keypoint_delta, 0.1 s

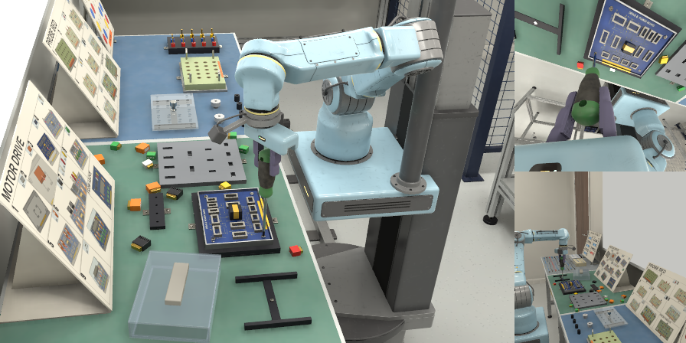R 31 656 1050, 3 100 1, -68 1 73, 31. Base. Camera 852, 2 54 84, 100 -4 0

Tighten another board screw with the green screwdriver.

R500502500479501522520500478 B500500500
